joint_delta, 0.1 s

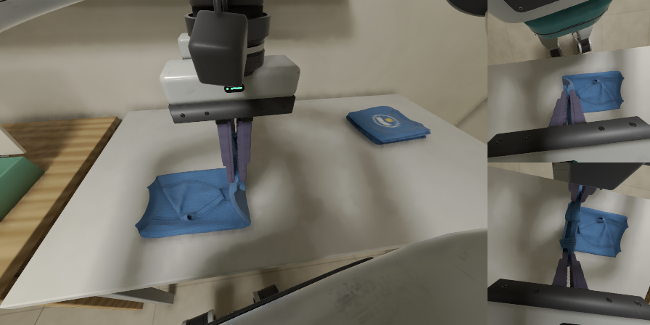R joints 127 20 -110 83 -53 91 64, 462 -88 963, -4 1 -100, 14 99 0, 7. L joints 112 1 -77 92 113 -101 88, 320 -67 964, 0 0 -100, 15 99 0, 8. Torso joints 212. Base. Head -18 47. Camera 146 -24 1180, 65 -21 -73, -31 -95 0

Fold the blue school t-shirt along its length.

R509529493523498500518499 L501481502488493502486499 B500500517
